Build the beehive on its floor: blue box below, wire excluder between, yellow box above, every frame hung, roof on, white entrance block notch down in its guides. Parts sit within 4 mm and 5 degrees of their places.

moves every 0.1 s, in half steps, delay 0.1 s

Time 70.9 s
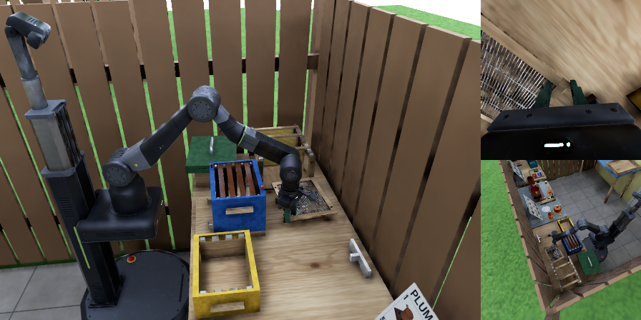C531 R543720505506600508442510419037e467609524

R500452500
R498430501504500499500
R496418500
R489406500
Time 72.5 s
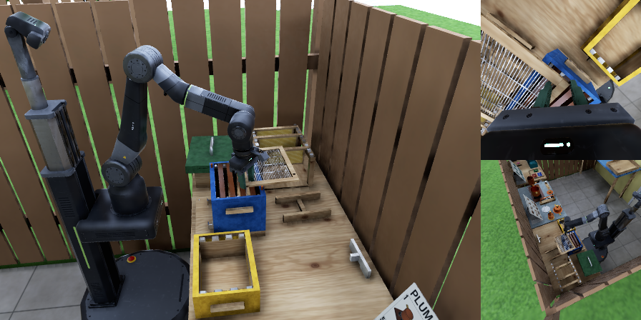C531 R496675500507599509438512422037e415572526

R402496490502504499500
R414508492
R430518495501502502500
R456524497501502502500
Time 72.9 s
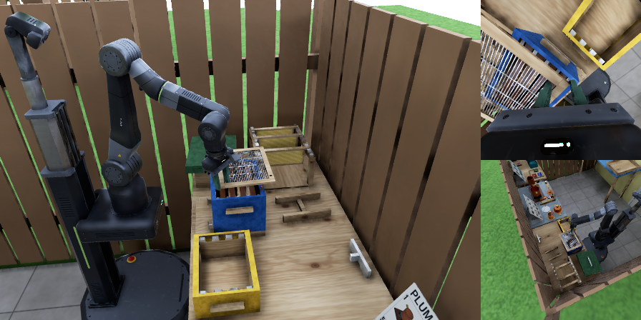C531 R476675498507599509436512424037e401569528

R478526498
R491518499
R498506501
hold
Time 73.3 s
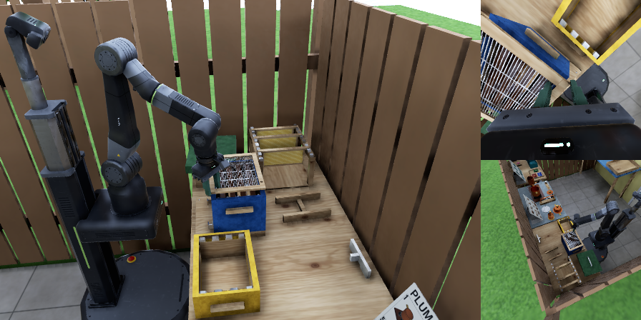C531 R472679497506599509436511424037e401569528

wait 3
R501502502
hold
R501502502
hold
hold
R501504502504500499500
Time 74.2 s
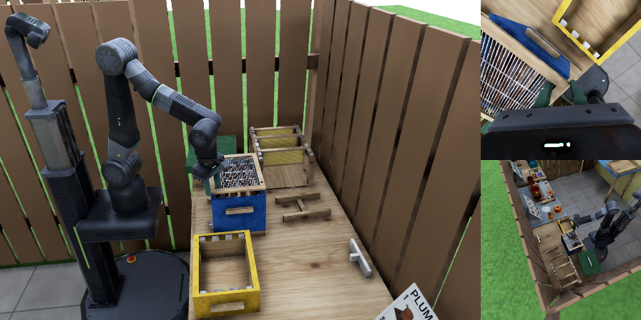C531 R472680497506599509436511424037e401569528

R501510502
R501518502504500500500
R501522502
R500524500
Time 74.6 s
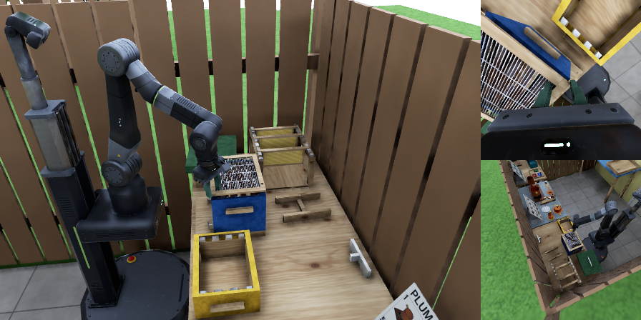C531 R472683497506599511436512425037e404569527

R498524501
R501514502
R501504502
hold
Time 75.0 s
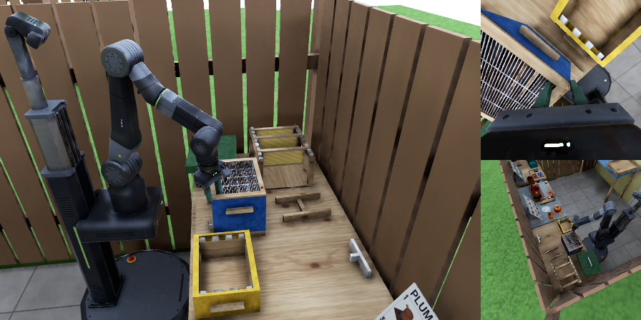C531 R472686497506599511435512425037e406570526

hold
R500502500500500500510
R500502500500500500509
hold
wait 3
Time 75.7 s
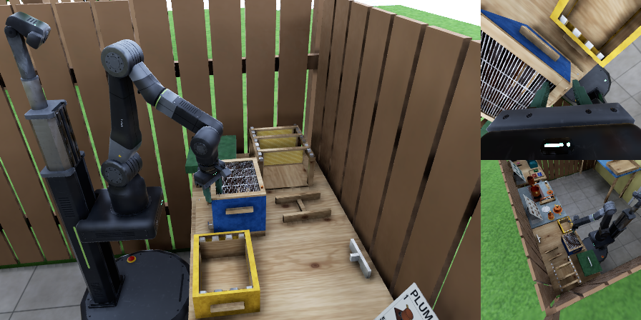C531 R472686497506599511435512425046e406570526

hold
hold
R500474500
R499450498
R497454497498502501500
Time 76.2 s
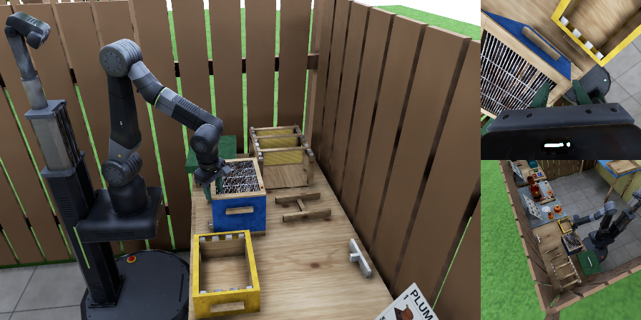C531 R472680497506599511436512425046e402569527

R496474489498504501500
R493494464498514501500
R485512437499524503500
R481526417498532505500
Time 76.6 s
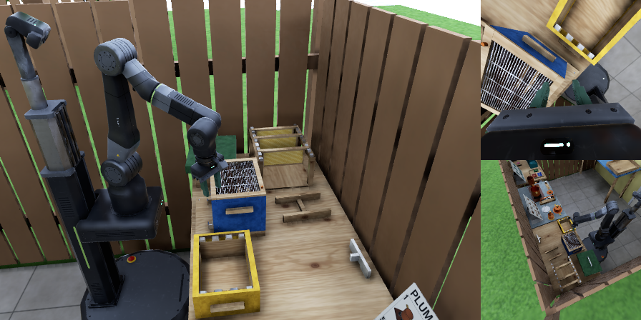C531 R470678490506599509428510431046e402569526

R478532403496538506490
R476536398495540504500
R474538399495540504500
R477540400496540506500
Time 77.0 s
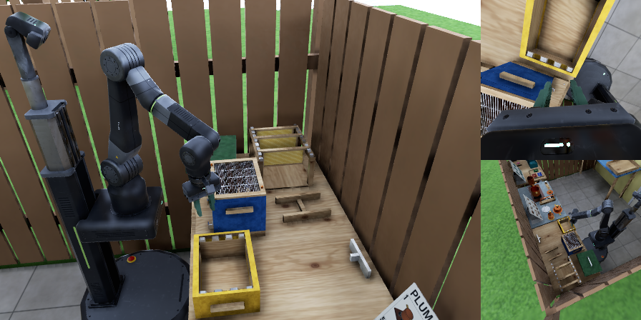C531 R466685468504600505411506455036e410572516

R477540400496540506500
R475542402495538504500
R478544410493534505500
R484542431495526504500
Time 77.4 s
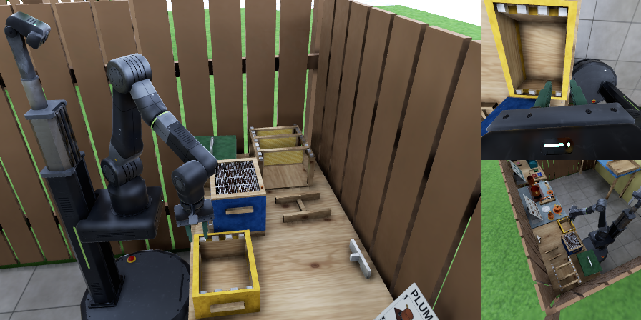C531 R461694446501600502402502482036e417577503

R490538457497518503500
R495524481
hold
hold
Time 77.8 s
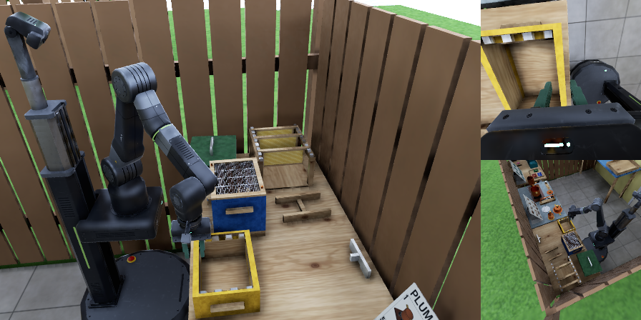C531 R460699440500600500400500490036e420580498

hold
R498524511
R495550521499502498500
R496568519
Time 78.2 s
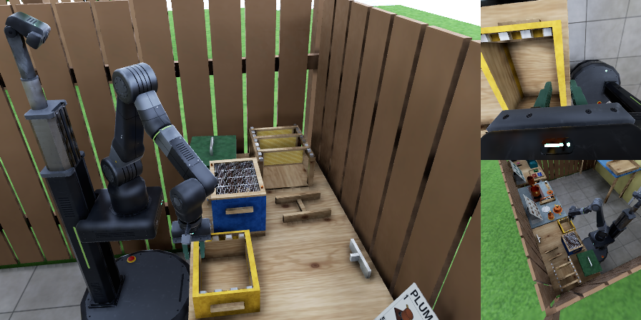C531 R459704443500600500400500491036e422581497

R498574511498500501500
R498578507
R500574504
R501562502
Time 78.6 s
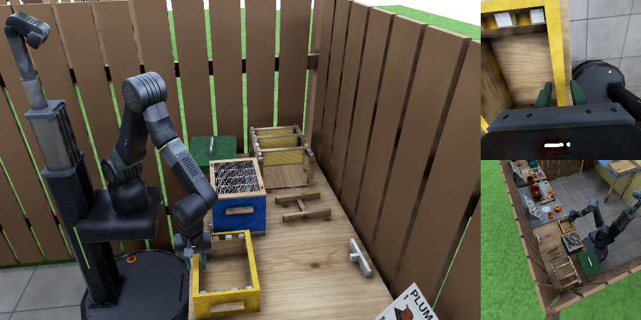C531 R459721444500600499400500491036e430588491

R500548500
R498526501
R498508501
hold
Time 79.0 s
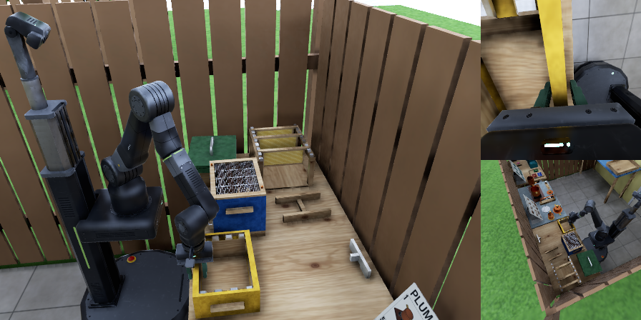C531 R459727444500600499400500491036e433591488

R500502500500500500464
hold
hold
hold
hold
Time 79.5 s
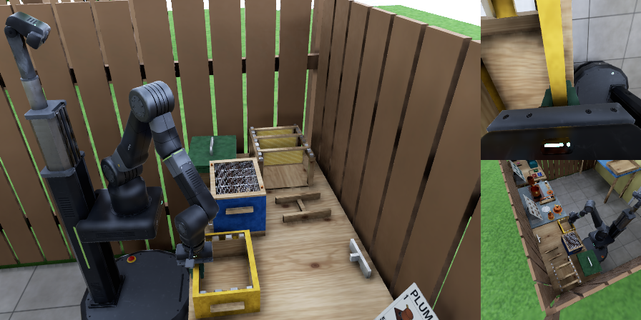C531 R459727444500600499400500491018e434591488

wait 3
R501472502
R501438502
R503408501
R501390502
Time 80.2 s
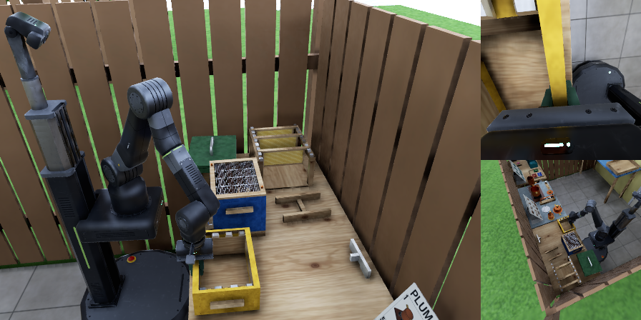C531 R459719444498600500400498490018e428586494

R501384502
R501386502
R502390510
R504392522
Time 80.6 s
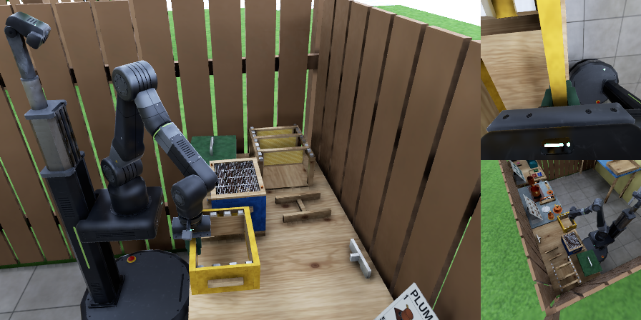C531 R459695445498600500400498490018e416577504

R507400540
R510412558
R511430579
R512448592
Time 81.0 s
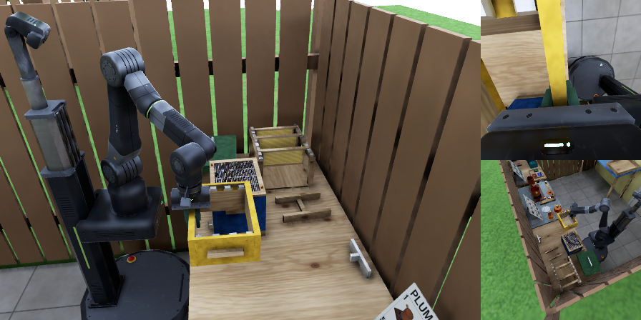C531 R460675455498600499400498491018e405571517

R515466601
R515480606
R515486608
R515488608
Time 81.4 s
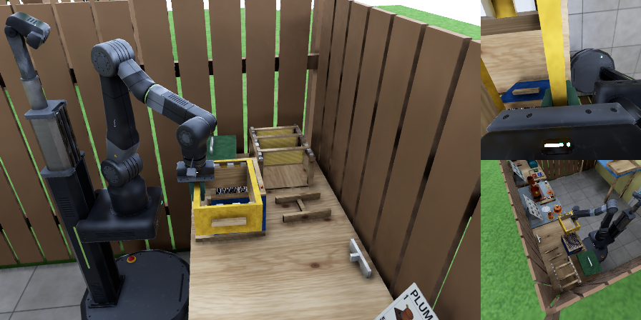C531 R463668477498600499400498491018e396568527

R517488607
R517490607
R515490608
R515492608
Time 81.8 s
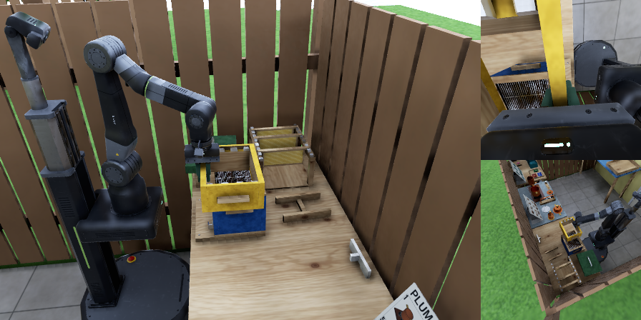C531 R466666501498600498400498491018e389567532

R517500605
R516512599
R512524570
R507530540
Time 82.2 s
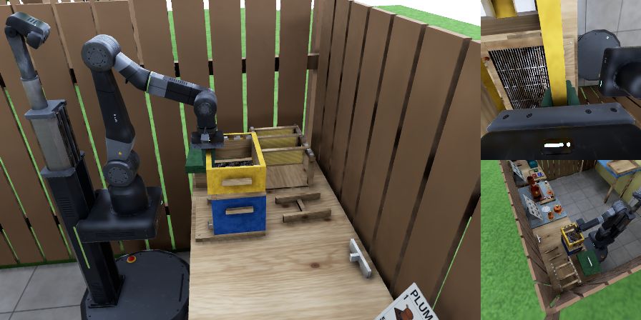C531 R468668522498600498400498491018e389567534

R505520518
hold
hold
R502498499500500494500
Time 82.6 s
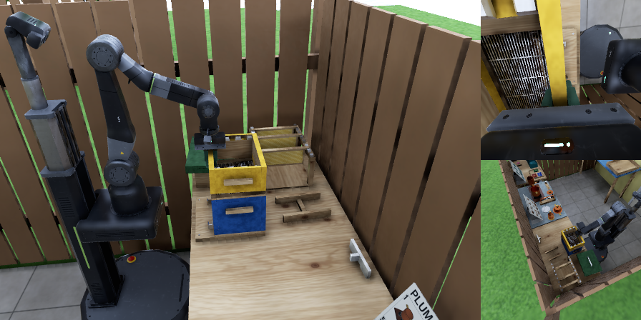C531 R469672526498600499400498491018e390567534

R502498499499500492500
hold
R500496500502500493500
hold
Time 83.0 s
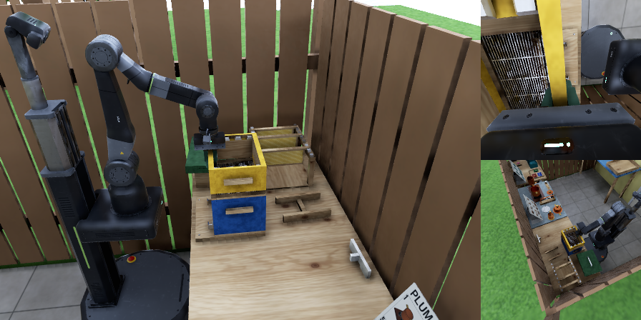C531 R469672526500600499400499491018e389567534

hold
R502500499
R502504499
R502510499
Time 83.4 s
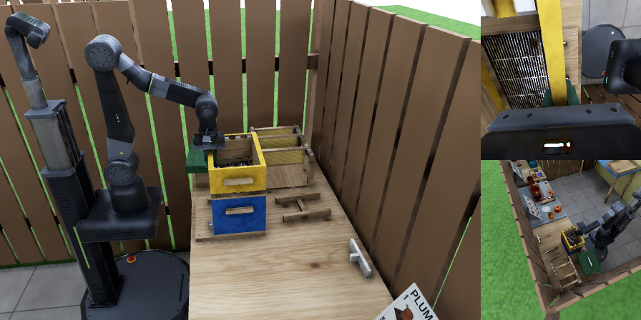C531 R469672526500600499400500491018e390567534

R502514499
R500514500
R500514500
hold
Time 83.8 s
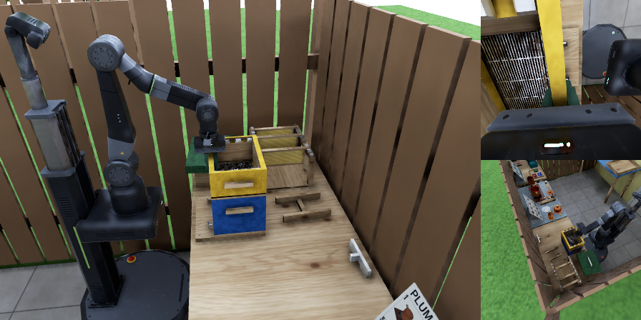C531 R469676526500600499400500491018e392567534

hold
hold
R502504499500500500514
hold
R500504500
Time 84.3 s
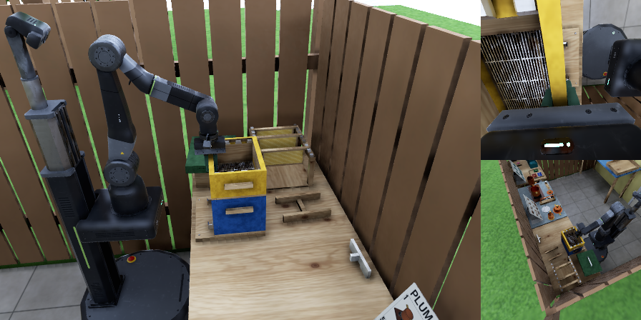C531 R469676525500600499400500491018e392567534

hold
hold
hold
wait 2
R500470500
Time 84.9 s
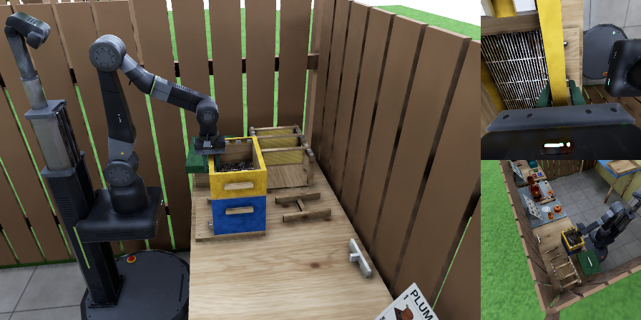C531 R469677525500600499400500491032e392567534

R500438500
R498414501
R499402503
R503410507499498498500
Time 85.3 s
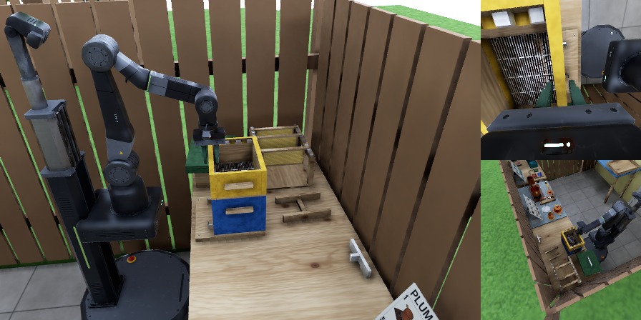C531 R469662526501600499400500491032e383567534

R509430518497494497500
R524460546493484494500
R539486573489474489500
R549508588489468487500
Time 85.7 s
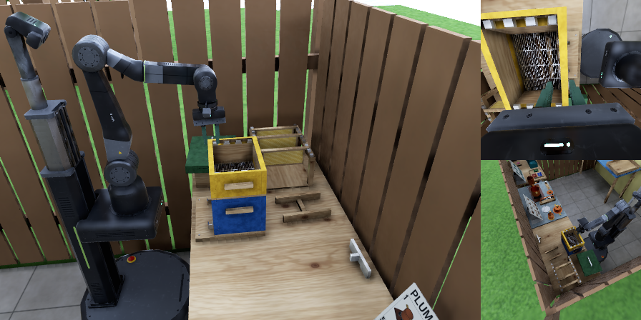C531 R473648533505600496402504482032e381567533

R551520594488466485500
R552528596488466485500
R552532596490464485500
R553532593489464483500
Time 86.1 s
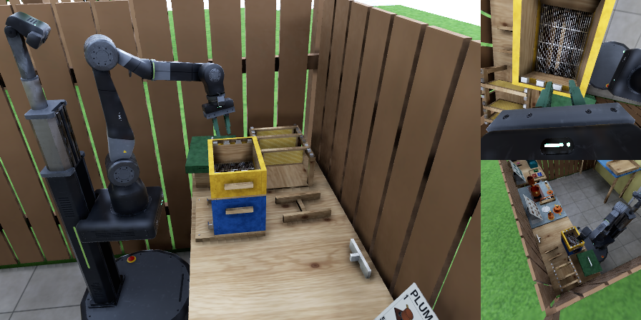C531 R484652554517598489410511457032e390567538

R551532594489466483500
R552532596488466485500
R552532596488466485500
R552532596489466483500
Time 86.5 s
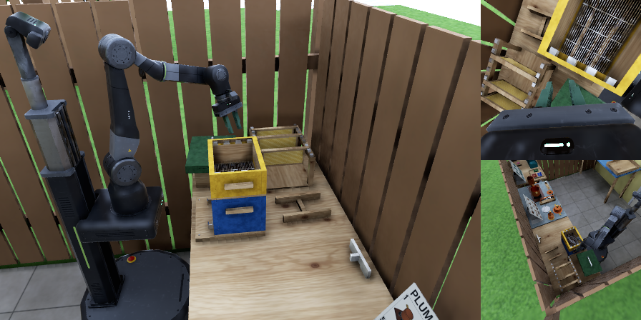C531 R495659575531594486426515434032e401570548

R552530596489464483500
R550530597488464485500
R550532597488466485500
R552532598489466483500
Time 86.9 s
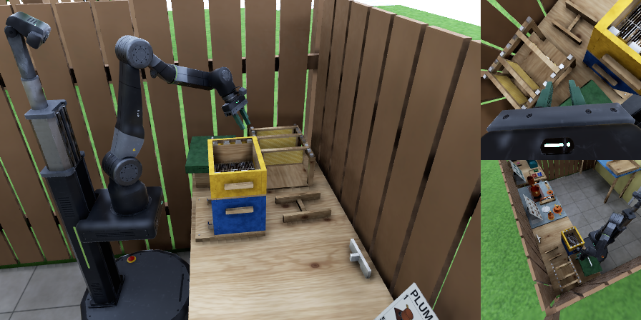C531 R505665596546588487448515416032e411574561

R552530598489464483500
R550530597488464485500
R550532597488466485500
R552532596490466485500
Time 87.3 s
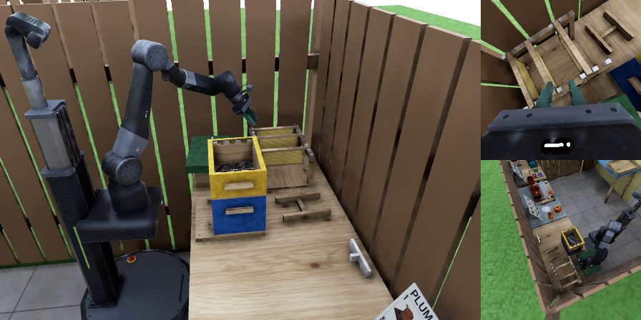C531 R516671618558581493473511404032e420582574

R551532598489464483500
R549534595487464483500
R545538590488468485500
R535538568492476490500
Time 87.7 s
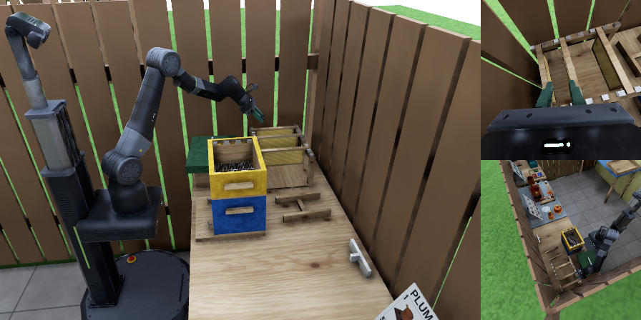C531 R527678639568574501499503400032e428593587

R522534541495484493500
R511520517
R503510503501496497500
hold
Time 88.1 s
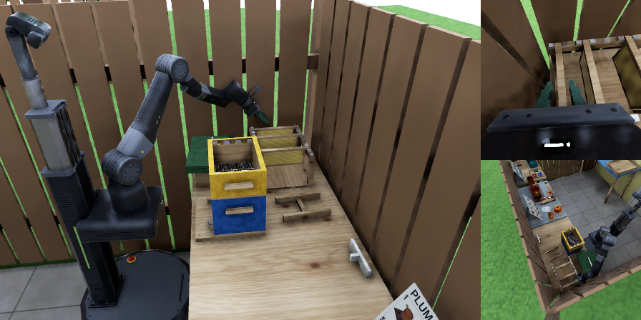C531 R531683648570571506509499400032e431597591

hold
hold
hold
R499500496
R499498496
